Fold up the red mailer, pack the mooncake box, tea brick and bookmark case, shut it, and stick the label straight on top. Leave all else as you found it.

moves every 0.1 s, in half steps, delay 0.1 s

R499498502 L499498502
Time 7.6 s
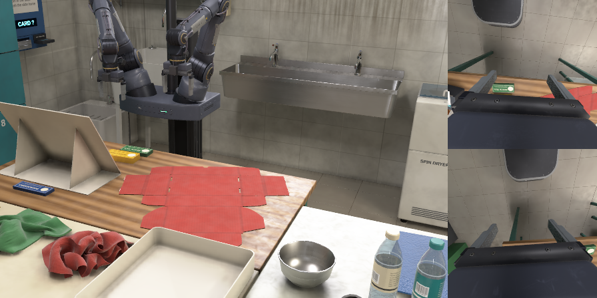C521 R381653798500600500592500461110e361547857 L461634751500600500592500461110e501546812

R499494502 L501494503
R501482503e500482500 L501482503e500482500
R501464503e501464498 L499464502e500464500
R501450503e500452500 L499448502e500454500
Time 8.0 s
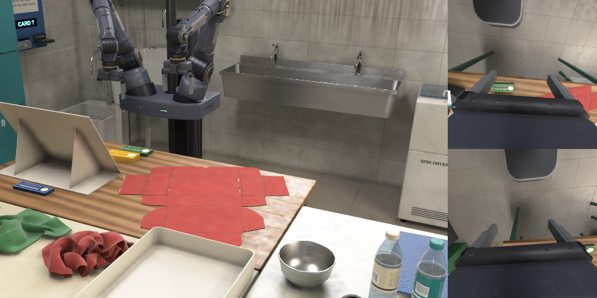C521 R381651798500600500592500461110e361546857 L461632751500600500592500461110e501545813

R499446502e500454504 L499446502e499456502
R499450502e499456504 L501450503e499458502
R501456503e500458500 L501456503e500458500
R501456503e499458497 L501456503e501458498
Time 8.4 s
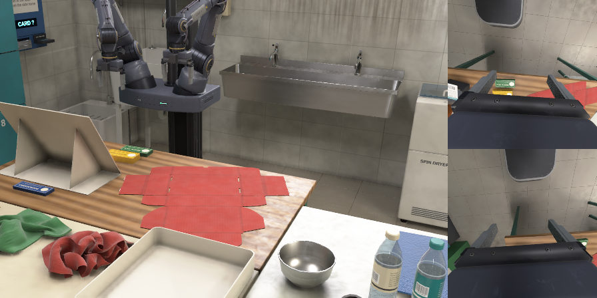C521 R381640798500600500592500460110e361537858 L461621751500600500592500461110e501536813

R501460503e500458496 L499460502e499458497
R499476502e500464489 L499474502e498462495
hold
hold
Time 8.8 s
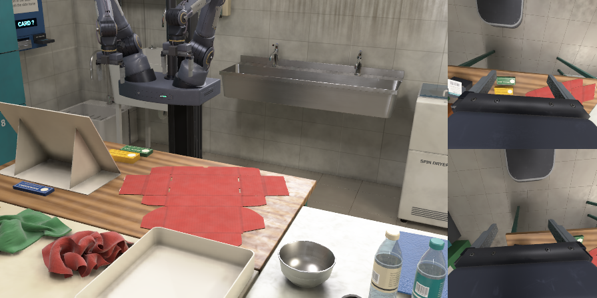C521 R381634798500600500592500461110e361527856 L461614751500600500592500461110e501526812

R499498502
hold
hold
B501501500
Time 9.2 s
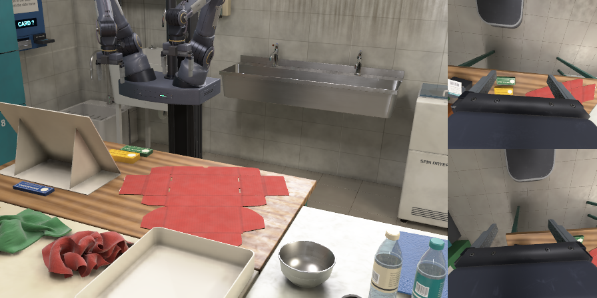C521 R381634798500600500592500461110e361527857 L461614751500600500592500461110e501527812

B506504497
B514509494
B522514490
B530519487
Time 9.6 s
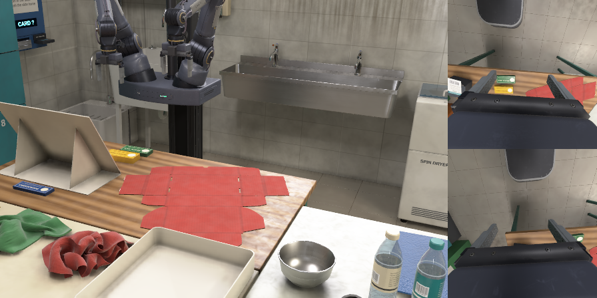C521 R381633793500600500591500459110e362527852 L460614745500600500591500459110e501527805

B537523484
B545528481
B550531479
B554533478
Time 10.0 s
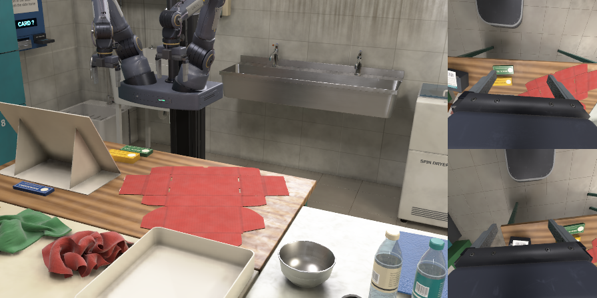C521 R380634775500600500589500454110e364527835 L457614723500600500589500454110e500527782

B559536476
B560537475
B560537474
B561537473
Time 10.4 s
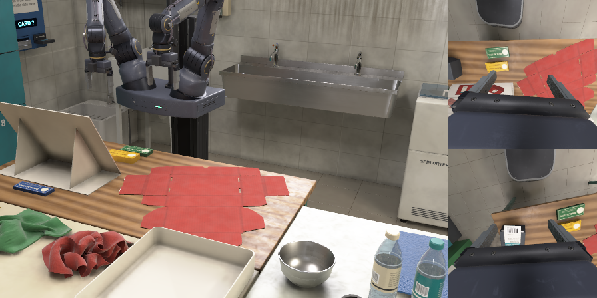C521 R377633751500600500585500448110e365527812 L450614694500600500585500448110e497527748

B559536475
B558535476
B553532478
B548530480
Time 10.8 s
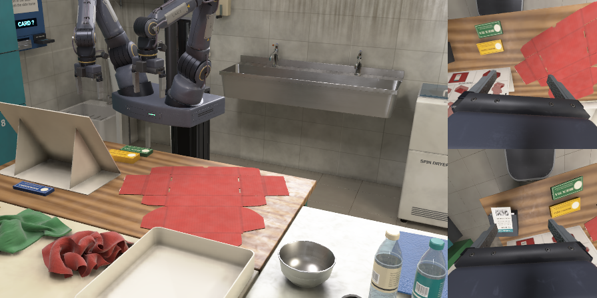C521 R373633730500600500582500443110e365527795 L442615668500600500582500443110e494527724

B541526482
B534522485
B527517489
B519512492
